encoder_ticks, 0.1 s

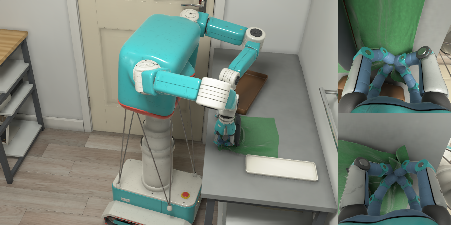R joints 105 52 -115 126 -94 53 126, 351 -180 4, 0 0 -100, -83 56 0, 7, tips 0 -12 114, 8 0 112, 0 9 114, -3 0 109. L joints 87 22 -84 110 -100 80 -18, 316 -5 2, -1 -1 -100, -55 -83 1, 1, tips 0 5 110, 8 0 111, 0 -9 112, -6 0 111. Torso joints 333. Base. Camera 514 -1454 1114, -24 76 -60, 95 32 2
3246,2639,738,3487,976,2647,3477,7,0,-12,114,8,0,112,0,9,114,-3,0,109,3033,2295,1091,3299,913,2963,1848,1,0,5,110,8,0,111,0,-9,112,-6,0,111,333,0,0,2048

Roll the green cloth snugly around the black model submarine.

3239,2637,736,3482,977,2642,3471,0,0,6,105,-16,0,97,0,-17,95,15,0,99,3031,2295,1085,3296,910,2964,1847,0,0,-4,107,-16,0,97,0,17,96,16,0,97,333,0,0,2048
